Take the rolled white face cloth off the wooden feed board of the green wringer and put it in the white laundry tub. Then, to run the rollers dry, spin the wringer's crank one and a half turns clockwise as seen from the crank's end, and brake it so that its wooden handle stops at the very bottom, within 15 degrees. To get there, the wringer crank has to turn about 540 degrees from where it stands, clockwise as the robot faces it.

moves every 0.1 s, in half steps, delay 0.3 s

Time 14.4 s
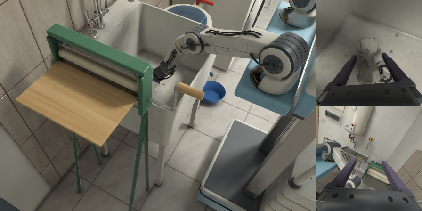C554 R550598490466507406410468530080e616561502 L477786484440580504500496600080e539672455

L502364478497500504500
L498362477495500503500
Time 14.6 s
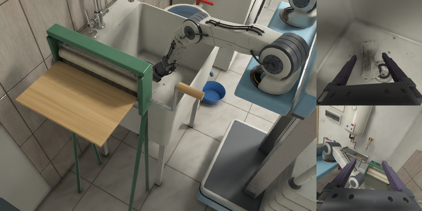C554 R550598490466507406410468530080e616561502 L478777483440580504501496600080e536661458

L496362477495502503500
L494362479
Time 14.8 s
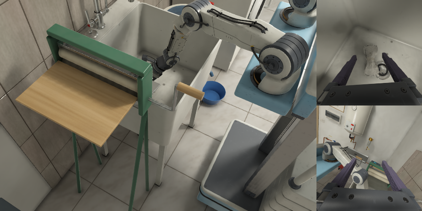C554 R550598490466507406410468530080e616561502 L478765481440580503500496600080e534649460

L494364477498502502500
L496364475498504500500
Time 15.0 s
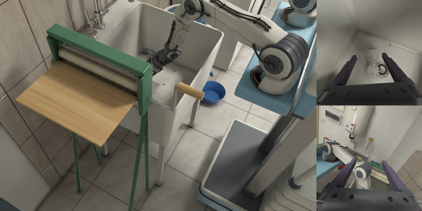C554 R550598490466507406410468530080e616561502 L478754480439579503501497600080e534637460

L499364471498504498500
L500366467501504496500
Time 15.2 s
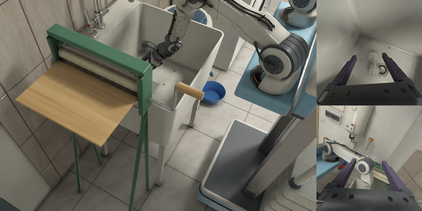C554 R550598490466507406410468530080e616561502 L478742478438579503502498600080e534625459

L504368466503506496500
L505368462505506495500
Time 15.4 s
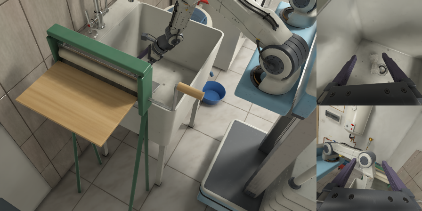C554 R550598490466507406410468530080e616561502 L477730476438579504503498600080e535614456

L510370459507506493500
L510372455507508493500
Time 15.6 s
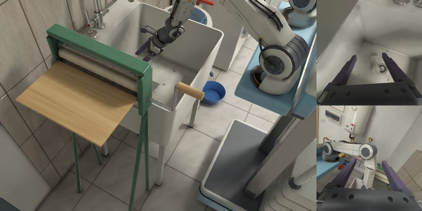C554 R550598490466507406410468530080e616561502 L478719473439579505504497600080e536603452

L515376450510508492500
L516376446514508492500
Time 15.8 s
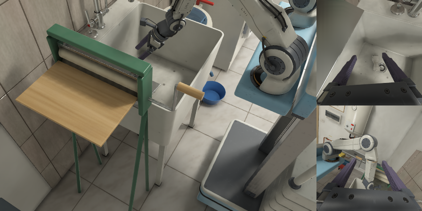C554 R550598490466507406410468530080e616561502 L478708470440580507507496600080e539593446

L519380440516508493500
L520386439516510493500
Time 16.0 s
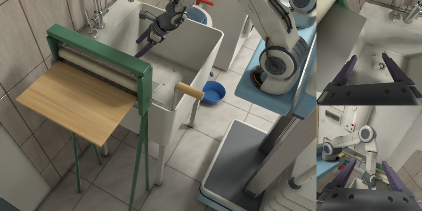C554 R550598490466507406410468530080e616561502 L479697466442581511509493599080e543583439

L518410446513508494500
L516434456511506496500
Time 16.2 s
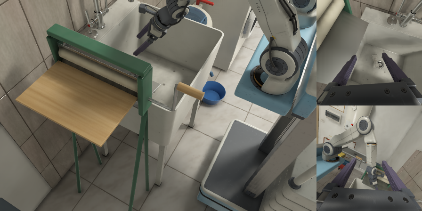C554 R550598490466507406410468530080e616561502 L480686462445582515511489599080e548575431

L512452466509504498500
L510460469509504498500
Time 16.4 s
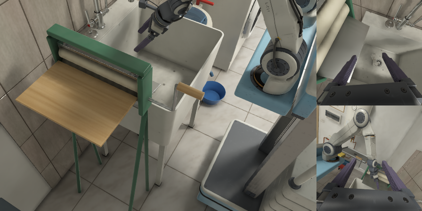C554 R550598490466507406410468530080e616561502 L482676456447582521513484598080e554568422

L510460469509504498500
L512448455511506498500
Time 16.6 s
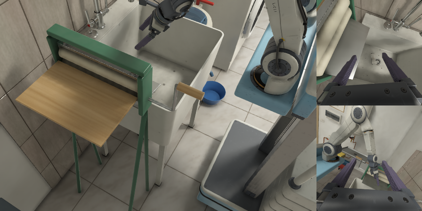C554 R550598490466507406410468530080e616561502 L483671453448582524515481597080e559564416

L518428436514506499500
L524414417518508499500
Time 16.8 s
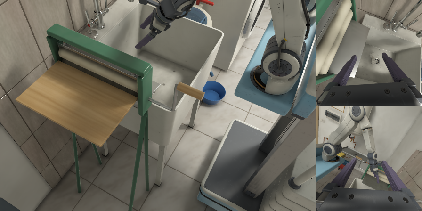C554 R550598490466507406410468530080e616561502 L484667450449582527516478596080e562562413

L528412405518508499500
L529418398518508499500
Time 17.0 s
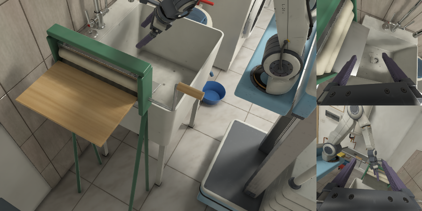C554 R550598490466507406410468530080e616561501 L485663447450581530517475595080e565561410

L528426391516508501496
L529438385514508501500
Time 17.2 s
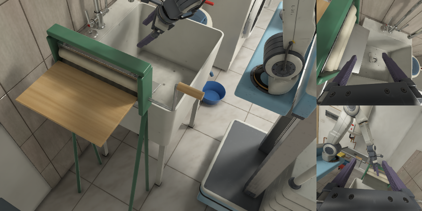C554 R550598490466507406410468530080e616561502 L487655439451579536519469593080e571558405

L530450380514506501500
L535464376513506496500
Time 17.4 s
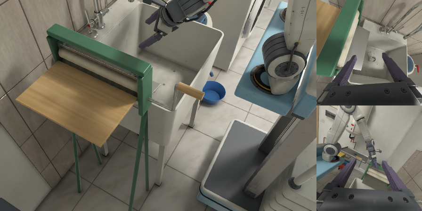C554 R550598490466507406410468530080e616561502 L489648430452577542521464591080e578557401

L540478373513506494496
L548498375516508493500
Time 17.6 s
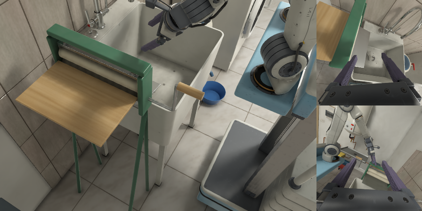C554 R550598490466507406410468530080e616561502 L492643421453575546524460589076e583556399

L555514378518510491500
L563532388521512488500
